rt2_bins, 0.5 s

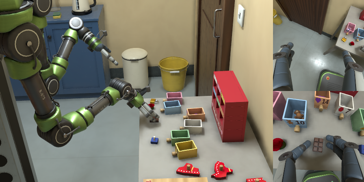R 539 70 30, 64 -17 -75, -2 -98 20, 40, tips 0 -29 145, 12 28 146, -12 28 147. L 387 395 201, 63 13 -77, 20 -98 0, 126, tips 0 75 145, 12 -74 147, -12 -74 147. Base. Camera 309 -1229 920, 10 86 -50, 99 -15 -6

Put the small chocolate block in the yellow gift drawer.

0 127 128 125 128 128 128 187 128 132 128 128 125 128 128 124 128 128 128 128 128 128 128 0 128 128 128 128 128 128 128 128 128 128 128 128
